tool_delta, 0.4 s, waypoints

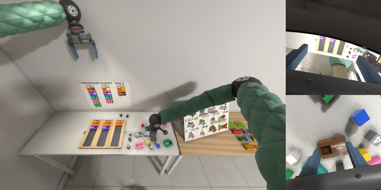R 84 737 382, 0 100 0, -31 0 -95, 57. L -347 186 607, 0 100 0, 100 0 0, 110. Camera 761, 0 63 77, 100 0 0

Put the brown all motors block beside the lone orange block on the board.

R480501461500500509490 L499500499500500500500
